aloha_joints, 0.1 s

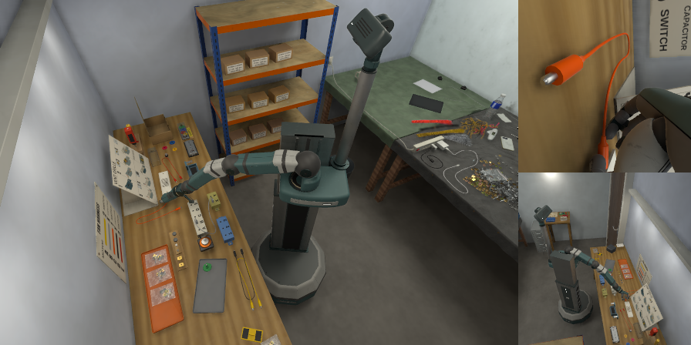R joints 97 96 40 -9 -55, -51 -762 2, -54 -37 -76, 56 -83 0, 13, tips 17 26 107, 18 65 108, 6 43 70. Torso joints 794. Base. Camera 866 -132 1311, -66 -6 -75, -9 100 0
[1.690, 1.682, 0.705, -0.166, -0.965, 0.14, 0.017, 0.026, 0.107, 0.018, 0.065, 0.108, 0.006, 0.043, 0.070, 0.794, 0.000, 0.000, 0.000]

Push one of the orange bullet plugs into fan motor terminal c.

[1.690, 1.683, 0.704, -0.166, -0.965, 0.16, 0.018, 0.025, 0.107, 0.018, 0.065, 0.108, 0.006, 0.043, 0.074, 0.794, 0.000, 0.000, 0.000]
